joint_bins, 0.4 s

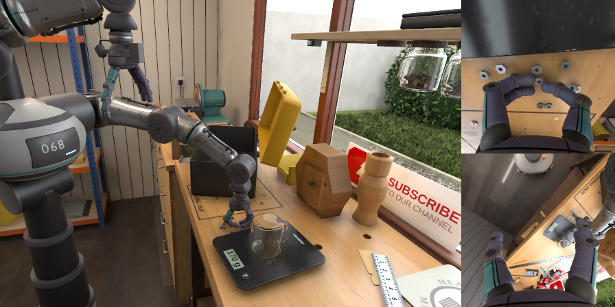R joints 143 -11 56 41 155 106 135, 325 23 357, 0 0 -100, 0 100 0, 83, tips 0 -50 96, 8 49 97, -8 49 97. L joints 94 5 -2 33 2 -60 36, 463 231 0, 0 0 -100, -74 -68 0, 5, tips 0 9 83, 8 -8 84, -8 -8 84. Torso joints 390. Camera 722 -346 462, -42 83 -37, 89 46 3

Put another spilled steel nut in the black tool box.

128 128 128 128 128 128 128 255 128 128 128 128 128 128 128 128 128 189 140 122 211 123 151 115 11 128 128 128 128 128 128 128 128 128 128
